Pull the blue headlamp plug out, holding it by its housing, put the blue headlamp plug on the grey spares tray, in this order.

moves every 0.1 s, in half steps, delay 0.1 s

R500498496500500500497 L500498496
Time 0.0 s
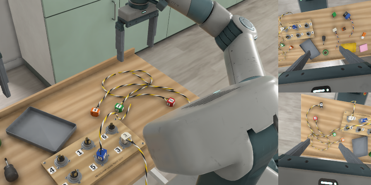C542 R501649465500600500426500433128e577617447 L406634379500600500426500432128e382599304

R496500480500506500500e496490500
R487502457500514500494e498478499
R475506425500522500500e503464497
R466510396500530500494e497452497
R463512379500534500500e489442495
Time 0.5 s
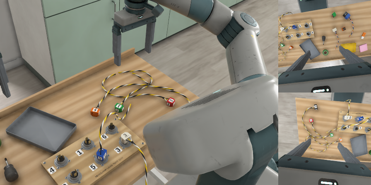C542 R498650456500600500420500440113e577613446 L406634379500600500426500432128e382599304

R461514374500538500495e476446495
R461514374499538502500e461464498
R459514373497538501494e449480501
R459514373497538501500e440486501
R459514373497538501494
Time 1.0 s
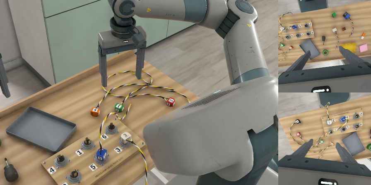C542 R489654429500600501406501466102e572603446 L406634379500600500426500432128e382599304

R461516374497538501500
R461516374497540501493 L501498498
R463520384497540501500
R467526399500540500490e421488490
R472544417499540502500
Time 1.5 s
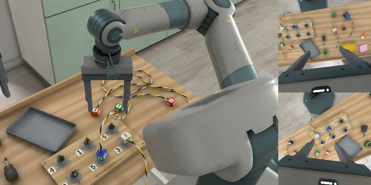C542 R481658402500600501400500496079e555600445 L406634379500600500426500432128e382599304

R479566431499540502488
R486590449497540501500
R492606470497542501490
R498610486497540501500e486566507
R503606495500532500493e492564507
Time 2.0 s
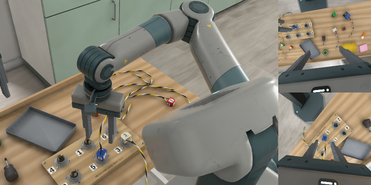C542 R477677390500600500404500529057e542605444 L405634379500600500426500432128e382599304

R503592497500522500500e494556504
R501578498
R501552498
R500524500
hold
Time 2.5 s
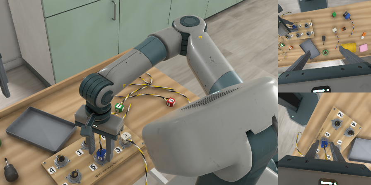C542 R477695390501600500409501541050e540617444 L405634379500600500426500432128e382599304

R503500499
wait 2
R501498498
hold
R502496496
hold
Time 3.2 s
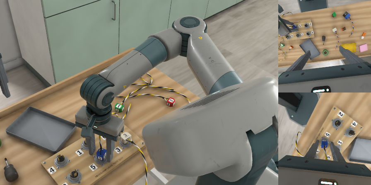C542 R477695390500600500409500540050e540618445 L406634379500600500426500432128e382599304

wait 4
R501498498
hold
hold
R501498498500500500463
hold
hold
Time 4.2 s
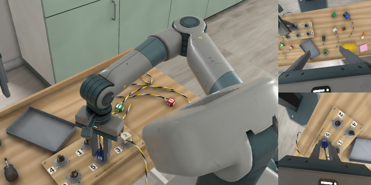C542 R477695390500600500409500540025e540618444 L406634379500600500426500432128e382599304

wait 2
R501492498
R501486498499500502500
R501482498490500507500
R501480498483500508500
R501480498494500504500
R501480498512500497500
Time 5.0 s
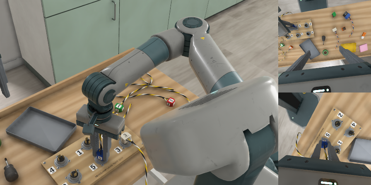C542 R477695390498600495408501540025e544619445 L405635379500600500426500432128e382599304

R500480500527502490500
R500480500527502488500
R500480500511500496500
R501480498490502507500
R501480498476502513500
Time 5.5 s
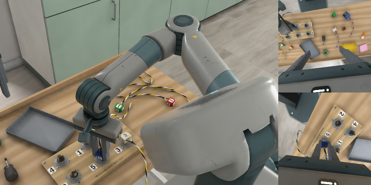C542 R477695390503600506408501540025e536616443 L405634379500600500426500432128e382599304

R501480498474502512500
R501482498492500503500
R501480498511500496500
R501468498514502493500
R501458498e477462492
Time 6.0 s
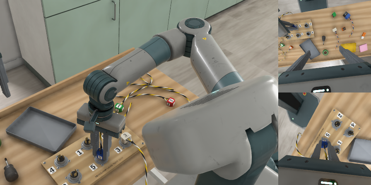C542 R477694390499600496408500540025e543619445 L406634379500600500426500432128e382599304

R501458498
R503478499502500501500
R503500499
hold
R501500498
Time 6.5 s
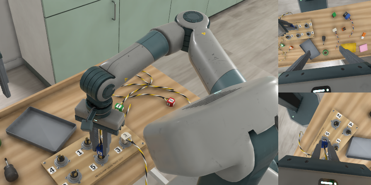C542 R477688390500600500409500540025e541613444 L406634379500600500426500432128e382599304

hold
hold
hold
hold
hold
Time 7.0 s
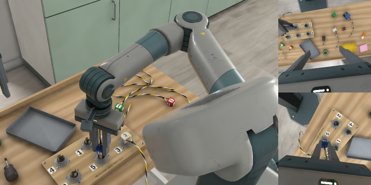C542 R477689390500600500409500540025e541614444 L405634379500600500426500432128e382599304

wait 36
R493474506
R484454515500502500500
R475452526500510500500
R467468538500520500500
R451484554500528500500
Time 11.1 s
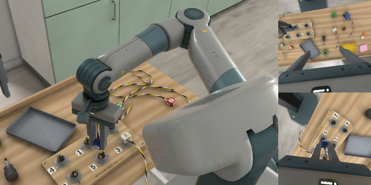C542 R474683392500600500409500542025e541610444 L406634379500600500426500432128e382599304

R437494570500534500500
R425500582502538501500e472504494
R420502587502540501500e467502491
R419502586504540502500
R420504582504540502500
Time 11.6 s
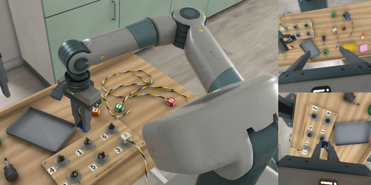C542 R460681408501600499423502564025e537610443 L406634379500600500426500432128e382598304

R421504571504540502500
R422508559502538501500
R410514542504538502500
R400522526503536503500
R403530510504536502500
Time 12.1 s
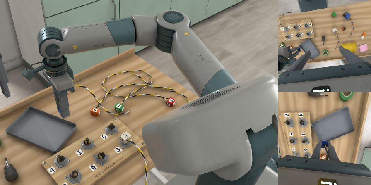C542 R441683424501600499447502585025e524612439 L406634379500600500426500432128e382599304

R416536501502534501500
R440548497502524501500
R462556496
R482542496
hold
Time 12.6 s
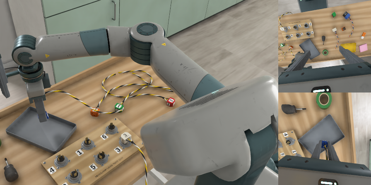C542 R424693425501600499466501594025e508618431 L405634379500600500426500432128e382599304

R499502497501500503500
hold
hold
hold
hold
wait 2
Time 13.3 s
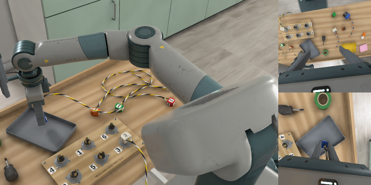C542 R423696425500600500467500594025e508620431 L405634379500600500426500432128e382599304

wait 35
R503510499
R503522499
R503528499
R501524498
R501514498
hold
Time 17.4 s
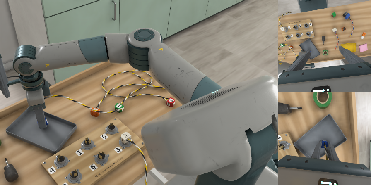C542 R423700425500600500467500594025e508622431 L405634379500600500426500432128e382599304

hold
hold
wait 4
R503500499500500500521
hold
hold
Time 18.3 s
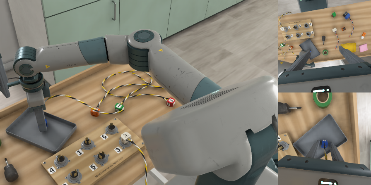C542 R423701425500600500467500594046e507623431 L405634379500600500426500432128e382599304

hold
R503486499500500500503
R506462501
R510430502500500500507
R515404505
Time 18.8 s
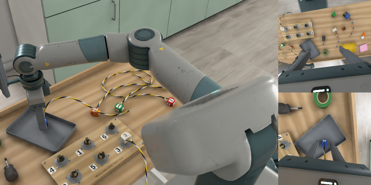C542 R423697425500600500467500594056e508622431 L405634379500600500426500432128e382599304

R519388507500500500506e514436504
R520382505
R518388504500500500504
R515402505
R512428503
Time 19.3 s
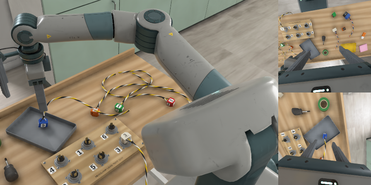C542 R427673426500600500467500594066e512608432 L405634379500600500426500432128e382599304

R508460502
R504484500
hold
hold
hold
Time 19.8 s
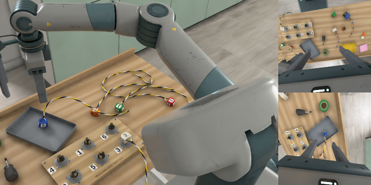C542 R428666427500600500467500594066e513603432 L405634379500600500426500432128e382599304

hold
hold
hold
hold
hold
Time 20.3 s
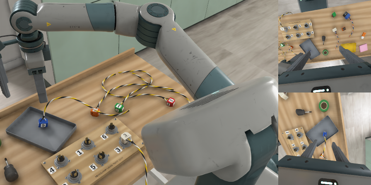C542 R428666427500600500467500594066e513603432 L405634379500600500426500432128e382599304

hold
hold
hold
hold
hold
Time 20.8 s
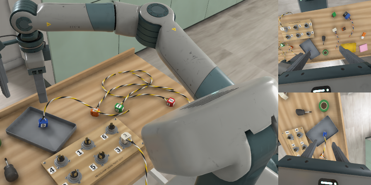C542 R428666427500600500467500594066e513603432 L405634379500600500426500432128e382599304

done
